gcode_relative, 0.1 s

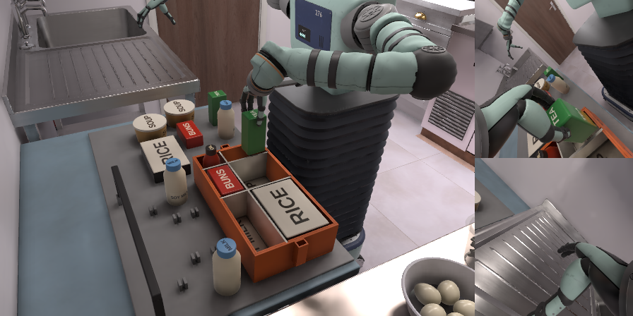R 461 -459 249, 0 1 -100, 100 -9 0, 81, tips 13 -22 96, 18 101 97, 3 101 98. L 398 207 191, 0 0 -100, -1 100 0, 38, tips 12 -12 104, 17 -62 105, 3 -63 105. Base. Camera 780 923 649, -34 -73 -59, -91 42 0

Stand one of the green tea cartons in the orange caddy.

T2 G91 G1 X-0.4 Y-0.7 Z-11.4 A0.0 B0.0 C0.0 S23.5
